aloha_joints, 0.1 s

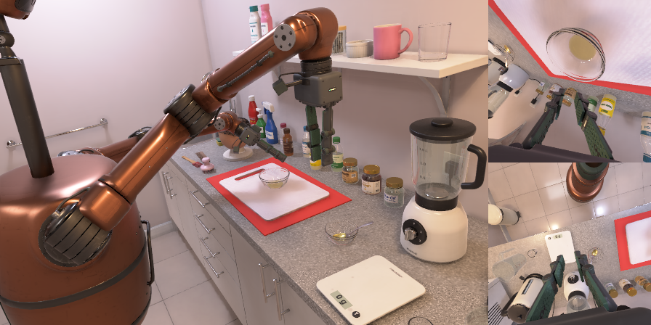R joints 125 6 92 79 67 115 113, 593 -384 380, 0 0 -100, 0 100 0, 26. L joints 67 58 -49 86 91 -47 7, 818 187 129, 53 -60 -59, 57 77 -27, 26. Torso joints 371. Camera 133 -1001 702, 37 84 -39, 88 -45 -14
[1.167, 1.005, -0.848, 1.505, 1.594, -0.817, 0.121, 0.19, 2.188, 0.112, 1.604, 1.387, 1.174, 2.011, 1.967, 0.19, 0.371]

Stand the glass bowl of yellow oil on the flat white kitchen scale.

[1.116, 1.039, -0.794, 1.451, 1.687, -0.838, 0.003, 0.19, 2.188, 0.112, 1.604, 1.387, 1.174, 2.011, 1.967, 0.19, 0.371]
